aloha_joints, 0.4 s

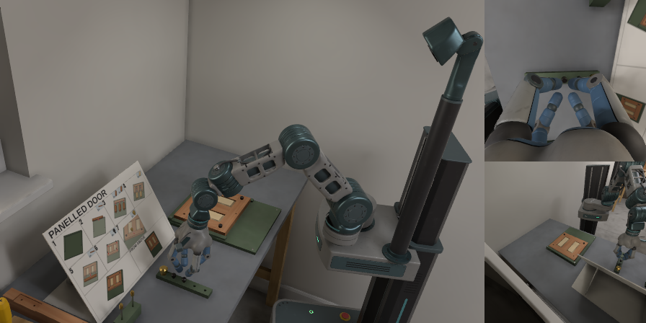R joints -67 53 37 91 -3 43 80, 579 284 871, 14 8 -99, 46 -89 -1, 23, tips 0 -21 157, 20 0 158, 0 21 158, -21 0 158. Torso joints 577. Base. Camera 418 1279 1850, 3 -86 -51, -99 -9 10
[-1.170, 0.924, 0.642, 1.595, -0.061, 0.752, 1.388, 0.14, 0.000, -0.021, 0.157, 0.020, 0.000, 0.158, 0.000, 0.021, 0.158, -0.021, 0.000, 0.158, 0.577, 0.000, 0.000, 0.000]

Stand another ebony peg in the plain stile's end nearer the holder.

[-1.071, 0.753, 0.829, 1.387, -0.003, 0.923, 1.417, 0.13, 0.000, -0.018, 0.157, 0.018, 0.000, 0.157, 0.000, 0.018, 0.157, -0.018, 0.000, 0.157, 0.577, 0.000, 0.000, 0.000]
